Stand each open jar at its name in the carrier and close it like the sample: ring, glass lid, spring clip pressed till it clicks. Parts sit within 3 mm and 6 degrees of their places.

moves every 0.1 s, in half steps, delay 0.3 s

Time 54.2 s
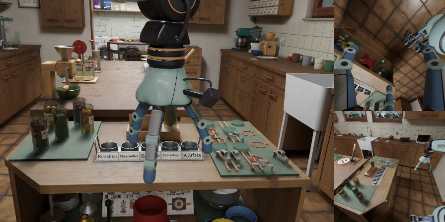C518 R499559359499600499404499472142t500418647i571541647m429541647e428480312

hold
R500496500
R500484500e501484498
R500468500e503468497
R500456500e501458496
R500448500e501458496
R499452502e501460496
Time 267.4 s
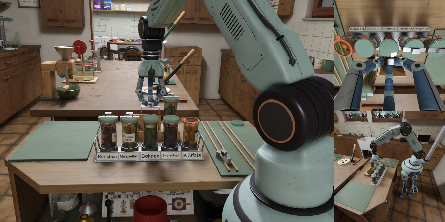C518 R487574488501600496409503542011t500480646i516509646m497501645e521473420

R501526498t500508496i494493497m503498498
R500522500
R500512500
R500504500
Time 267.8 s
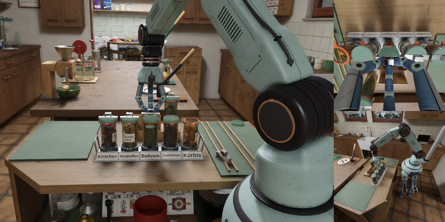C518 R487580486501600491409505542011t500480646i516509646m497501645e520475422

hold
hold
R500506500
R500512500
R500518500
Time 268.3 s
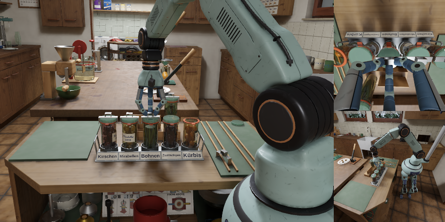C518 R487582486501600491409505542011t500480645i517509646m498501645e519476423

R499524502
R501530503
R502534501t500505499i492495497m506497496
R500534500
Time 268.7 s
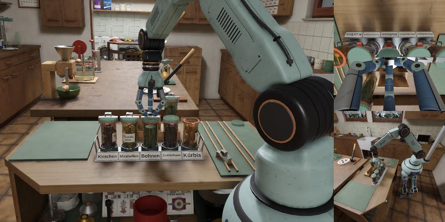C518 R487583486501600491409505542011t500481645i516509645m498501644e519477424

hold
hold
R499524502499500497500
R499514502
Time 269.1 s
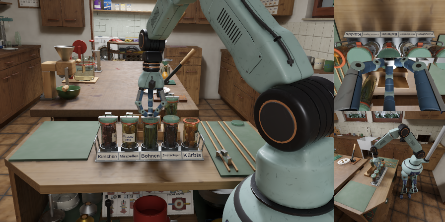C518 R487584486501600491409504542010t500481644i516510644m498501644e519477424

R499504502
R499498502501500498500t500504499i494496498m504498497
R500496500t500502499i498499499m501499499
R500498500t500500499i501501499m499501500
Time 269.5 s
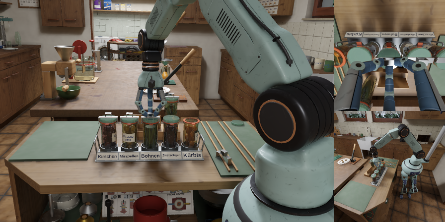C518 R487583486502600490409506541011t500481645i516509645m498501644e519477424

Rt500497499i503501499m497502500
Rt500496499i504502499m496502500
hold
Rt500499501i502501501m491505501
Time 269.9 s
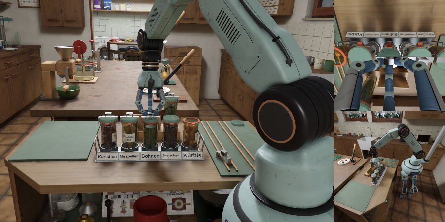C518 R487583486503600491409506541014t500479645i518511645m497502644e519477424

Ri500500502m486508502
Rm487508502
Rt500499501i500500501m491505501
Rm495503501
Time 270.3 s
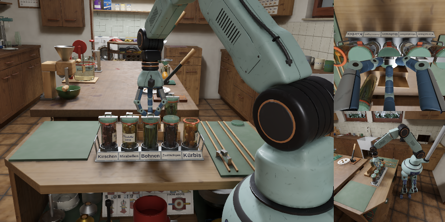C518 R487583486503600491409506541023t500476645i521512645m490505645e519477424

Ri501500500
hold
R500498500
R500484500
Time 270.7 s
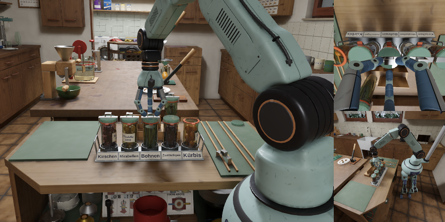C518 R487583486503600491409506541033t500475646i521512646m479512647e519477424

R510470497500504500500t500499500i501501500m499501500
R540464488503520499500
R575468479503536499500
R598484474505548497500
R608502469505554497500
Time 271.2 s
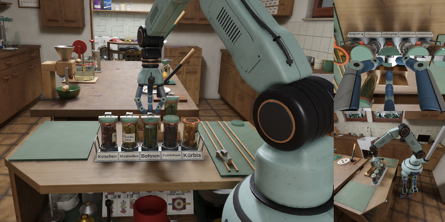C518 R487580486502600491410506542034t500475646i522512646m478512647e520475423

R610516468503556497500
R610522470503556497500
R610528470503554497500
R608532469505554497500
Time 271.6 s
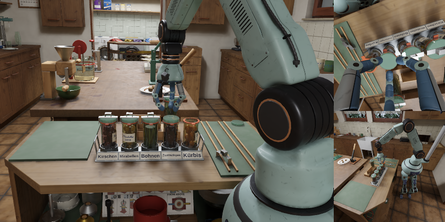C518 R507576480501600494428505570036t500474646i522513646m478513647e529466415

R608536469505554497500
R603540469504552499500
R592550472503546499500
R579556478503540499500
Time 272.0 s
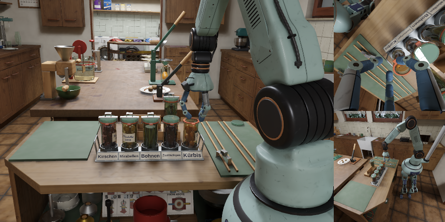C518 R530582473500600497463503593036t500474646i522513646m478513647e538461411

R551550486503526499500
R525538494501512498500
R507520498
hold
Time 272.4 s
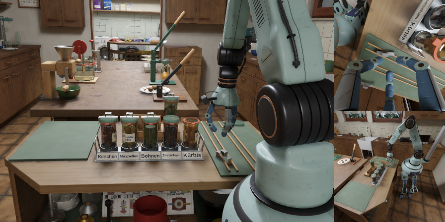C518 R550592468499600499497501600036t500474646i522513646m478513647e546461415

hold
hold
hold
hold
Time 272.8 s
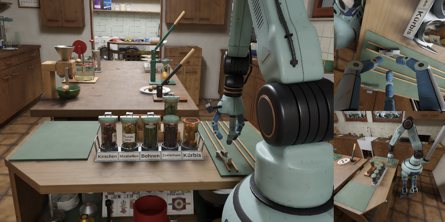C518 R553597467500600500503500600036t500474646i522513646m478513647e547462418

hold
R501512498
R501524498
R500538500
R500548500
R502542501
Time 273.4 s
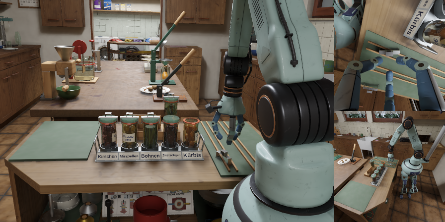C518 R553598466500600500502500600036t500474646i522513646m478513647e547463419

R502528501503500499500
R500514500
hold
hold
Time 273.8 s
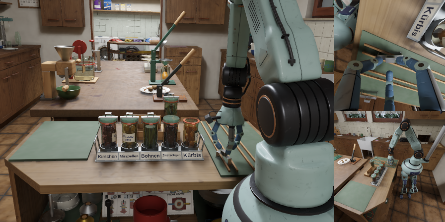C518 R554607466500600499502501600036t500474646i522513646m478513647e546467426

Rt500504500i496497500m505497500
hold
Rt500504500i496498500m505497500
Rt500504500i496498500m505497500
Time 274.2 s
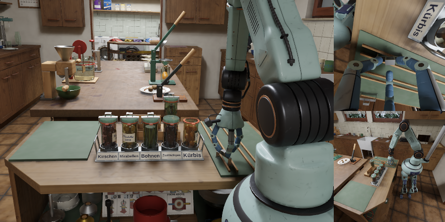C518 R554609466500600500502500600035t500474646i522513646m478513647e546468427

Rt500504500i496498500m505497500
Rt500499500i498499500m505497500
Rt500499500i500500499m505497500
Rm505497500
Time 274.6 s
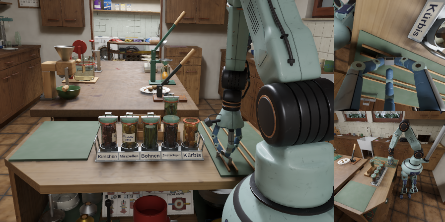C518 R554608466500600501502499600024t500479647i518511647m484509647e546468427

Rm505497500
Rm505497499
Ri501500500m505497499
Rt500503499i498498499m503498498
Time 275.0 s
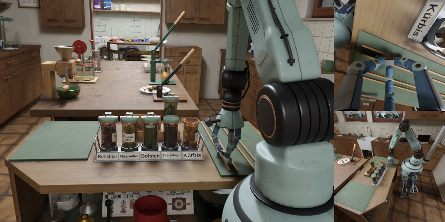C518 R554608466500600501502499600020t500478647i518511646m490506647e546468427

Rt500506498i494496497m506497496
Rt500508497i490494496m508495495
hold
hold
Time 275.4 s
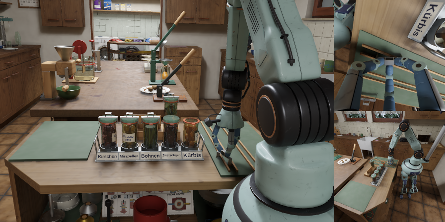C518 R554608466500600501502499600015t500479646i518511646m495503646e546468427

R500486500m506497496
R500468500t500507497
R500438500
R497412501500498500500
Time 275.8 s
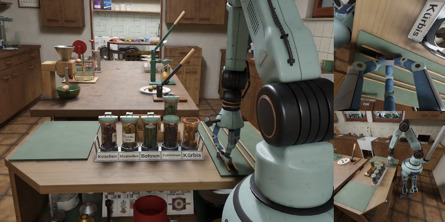C518 R554608466500600500502500600012t500480646i516510646m496502645e546468427

R485398508500490500500
R469398517498478499500
R441414531498460499500
R418434544498444499500
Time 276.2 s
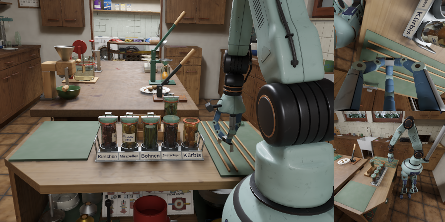C518 R553593467500600501501499600012t500481646i516510646m496502645e547462417

R404454554498434499500i493493496m505497497
R399466556499432502500
R397476556499430502500
R397480556500430500500
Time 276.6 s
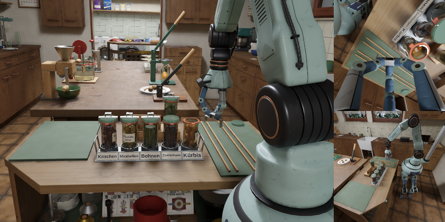C518 R539576474501600500468500595012t500481646i516510646m496502645e544457407

R399488555502432501500
R409496550501438503500
R436508533501454503500
R464516519501474503500
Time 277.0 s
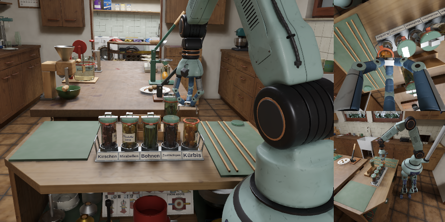C518 R517571487501600500425501567012t500481646i516510646m496502645e536462413

R485512508
R497504503500498500500
R500500500
hold
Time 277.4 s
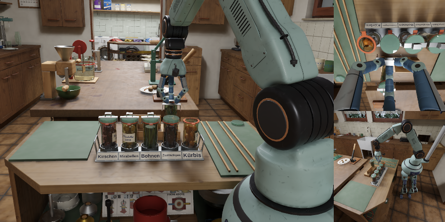C518 R505573493500600500409500542012t500481646i516510646m496502645e529468420

hold
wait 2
R502504488496500501500
R503510473490500499500
R502518469489502496500
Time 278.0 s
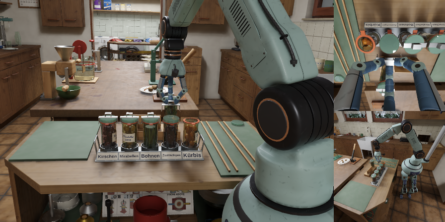C518 R505573493500600500409500542012t500481646i516510646m496502645e529469420

R501524473489502496500
R501526485492500497500
R499526496
R500526500
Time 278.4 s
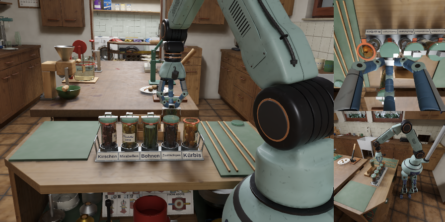C518 R505576488501600494410504542012t500481646i516510646m496502645e529469420

R500522500
R500514500m504498498
hold
hold
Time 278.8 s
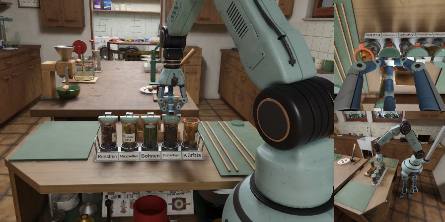C518 R505581487502600491410506542012t500481646i516510646m496502645e527471422

hold
R500506500
R498512499
R499518497
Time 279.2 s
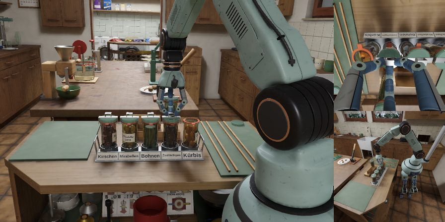C518 R505582487502600491409505542012t500481646i516510646m496502645e527472423

R500524500
R500530500i493495497m506496496
R498536499
hold
